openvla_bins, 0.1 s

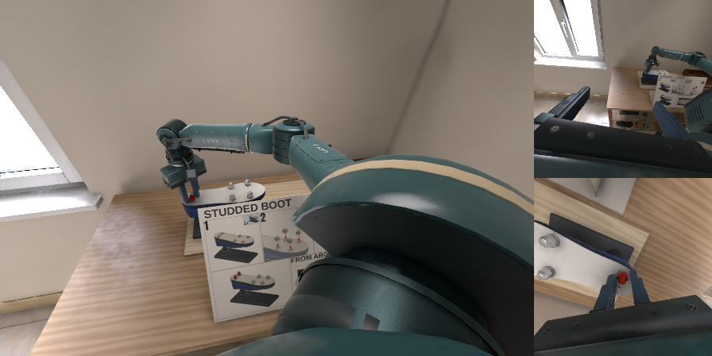R -234 56 666, -1 79 61, -68 44 -58, 25. L -374 148 -137, -15 -19 97, 99 4 16, 110. Base. Head -54 38. Camera 633, 0 -79 -62

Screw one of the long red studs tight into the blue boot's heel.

129 128 128 128 129 129 26 128 128 128 128 128 128 255 128 128 128 128 128
